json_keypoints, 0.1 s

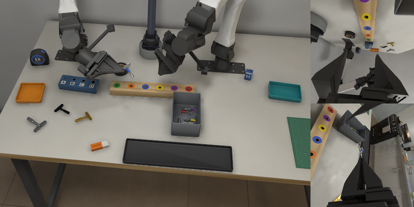R 318 -67 1003, 35 83 -43, 51 22 83, 2. L 246 76 963, -19 -72 -67, 97 -25 0, 69. Camera 1241 132 1855, -67 -6 -74, -10 100 1
{"right": {"points": [275.8, -166.3, 1055.4, 312.6, -69.4, 994.1, 323.9, -64.6, 1012.4]}, "left": {"points": [268.3, 162.1, 1043.5, 289.2, 64.7, 963.1, 202.8, 86.7, 963.3]}}

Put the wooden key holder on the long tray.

{"right": {"points": [285.5, -189.8, 1086.3, 335.1, -104.4, 1017.4, 347.0, -101.1, 1033.1]}, "left": {"points": [257.8, 172.4, 1032.8, 288.2, 81.7, 947.6, 200.0, 95.3, 948.5]}}
